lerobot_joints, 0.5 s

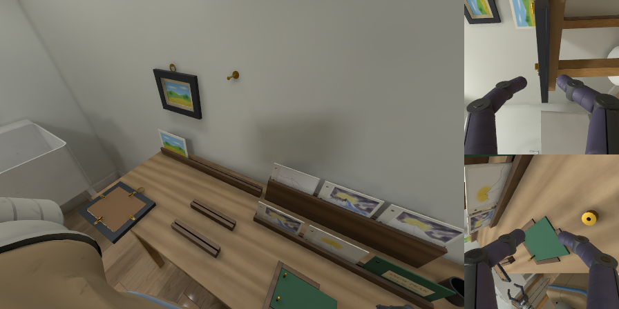R joints 41 75 -66 138 -37 -18 -95, 296 -206 92, 34 58 -74, -57 -50 -65, 40, tips 0 -28 146, 0 28 147. L joints -53 7 24 66 34 64 56, 40 569 13, 91 42 0, 0 0 -100, 36, tips 0 27 146, 0 -26 146. Torso joints 527. Base. Head 31 39. Camera 88 44 588, 66 40 -63, 52 -85 0
{"right_j1.pos": 41.1, "right_j2.pos": 75.2, "right_j3.pos": -66.4, "right_j4.pos": 138.2, "right_j5.pos": -36.8, "right_j6.pos": -18.4, "right_j7.pos": -95.1, "right_grip.pos": 31, "right_thumb_x.pos": 0.0, "right_thumb_y.pos": -28.3, "right_thumb_z.pos": 146.4, "right_index_x.pos": 0.0, "right_index_y.pos": 27.9, "right_index_z.pos": 146.6, "left_j1.pos": -53.0, "left_j2.pos": 7.2, "left_j3.pos": 23.9, "left_j4.pos": 66.2, "left_j5.pos": 34.5, "left_j6.pos": 64.0, "left_j7.pos": 55.9, "left_grip.pos": 29, "left_thumb_x.pos": 0.0, "left_thumb_y.pos": 26.8, "left_thumb_z.pos": 146.2, "left_index_x.pos": 0.0, "left_index_y.pos": -25.8, "left_index_z.pos": 146.3, "t1.pos": 527.2, "forward.pos": 0.0, "left.pos": 0.0, "turn_left.pos": 0.0, "pan.pos": 31.4, "tilt.pos": 39.0}

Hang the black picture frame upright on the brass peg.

{"right_j1.pos": 41.1, "right_j2.pos": 75.2, "right_j3.pos": -66.4, "right_j4.pos": 138.1, "right_j5.pos": -36.8, "right_j6.pos": -18.4, "right_j7.pos": -95.1, "right_grip.pos": 32, "right_thumb_x.pos": 0.0, "right_thumb_y.pos": -28.2, "right_thumb_z.pos": 146.4, "right_index_x.pos": 0.0, "right_index_y.pos": 28.0, "right_index_z.pos": 146.6, "left_j1.pos": -50.0, "left_j2.pos": 12.2, "left_j3.pos": 20.9, "left_j4.pos": 72.3, "left_j5.pos": 33.1, "left_j6.pos": 51.0, "left_j7.pos": 52.4, "left_grip.pos": 28, "left_thumb_x.pos": 0.0, "left_thumb_y.pos": 27.0, "left_thumb_z.pos": 146.2, "left_index_x.pos": 0.0, "left_index_y.pos": -25.9, "left_index_z.pos": 146.2, "t1.pos": 527.2, "forward.pos": -0.1, "left.pos": -0.2, "turn_left.pos": 0.0, "pan.pos": 31.3, "tilt.pos": 39.0}
